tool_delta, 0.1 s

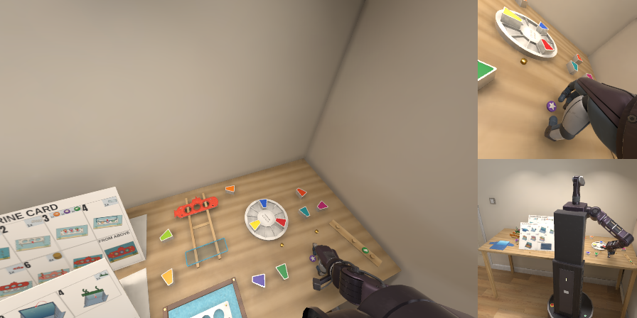R 273 703 176, -1 100 0, 3 0 100, 19, tips 14 18 91, 14 61 91, 5 37 62, -9 34 56, -18 33 50. Base. Camera 723, 0 71 70, 100 0 0

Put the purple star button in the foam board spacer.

R498514514500500500501t500500500i500500500m500500500r500500500l500500500 B500500500
